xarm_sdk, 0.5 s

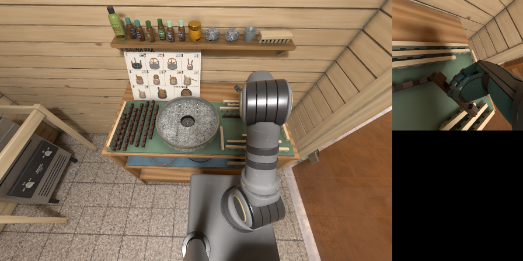R 505 -96 110, -11 18 -98, 51 -84 -21, 8, tips 13 28 104, 20 49 106, 5 49 105. Base. Head 2 58. Camera 8 161 719, 52 2 -85, 3 -100 0
arm.set_servo_cartesian([504.7, -96.3, 109.6, -168.0, 0.4, 31.2])
arm.set_gripper_position(83)
arm.move_thumb(12.6, 28.2, 104.4)
arm.move_index(20.0, 48.7, 105.7)
arm.move_middle(4.7, 48.7, 105.4)
base.move(0.0, 0.0, 0.0)
head.move(1.8, 58.3)

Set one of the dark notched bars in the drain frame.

arm.set_servo_cartesian([449.2, 69.0, 110.2, -168.1, 0.4, 63.8])
arm.set_gripper_position(0)
arm.move_thumb(14.0, 44.0, 99.1)
arm.move_index(18.3, 40.0, 102.7)
arm.move_middle(5.2, 41.2, 102.2)
base.move(0.1, -0.1, 0.0)
